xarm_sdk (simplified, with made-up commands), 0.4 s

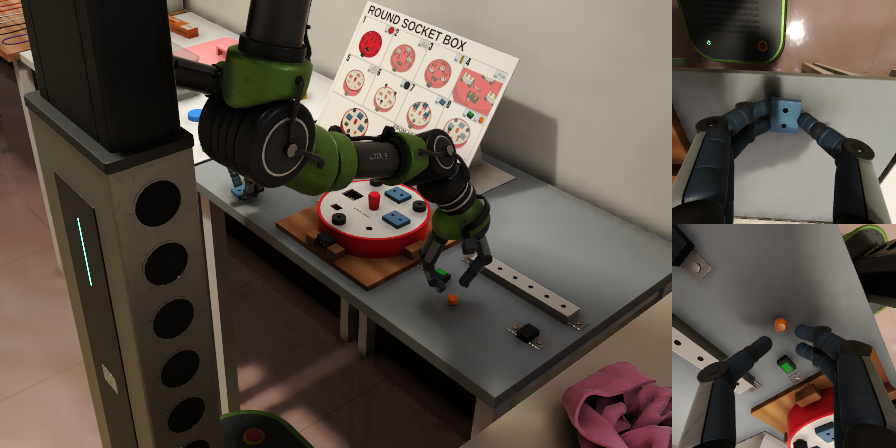R 320 -233 46, -3 2 -100, -85 52 4, 25, tips 0 -22 146, 12 20 146, -12 20 146. L 244 258 20, 0 -2 -100, 4 100 -2, 28, tips 0 24 145, 12 -22 147, -12 -22 147. Base. Camera -493 -922 836, 53 65 -55, 77 -63 1
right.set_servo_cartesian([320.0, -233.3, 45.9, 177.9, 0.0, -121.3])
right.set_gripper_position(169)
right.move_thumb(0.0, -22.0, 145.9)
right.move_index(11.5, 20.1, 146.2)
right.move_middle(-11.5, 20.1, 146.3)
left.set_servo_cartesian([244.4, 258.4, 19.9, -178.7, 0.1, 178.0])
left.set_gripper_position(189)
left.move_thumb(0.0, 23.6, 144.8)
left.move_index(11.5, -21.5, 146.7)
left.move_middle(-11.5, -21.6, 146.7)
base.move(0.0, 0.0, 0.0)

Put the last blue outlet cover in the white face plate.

right.set_servo_cartesian([319.0, -238.0, 42.6, 178.3, 0.2, -118.9])
right.set_gripper_position(167)
right.move_thumb(0.0, -21.7, 145.9)
right.move_middle(-11.5, 20.6, 146.4)
left.set_servo_cartesian([244.8, 258.4, 19.7, -178.6, 0.1, 178.0])
left.set_gripper_position(89)
left.move_thumb(0.0, 12.9, 141.9)
left.move_index(11.5, -12.4, 144.3)
left.move_middle(-11.5, -12.5, 144.4)
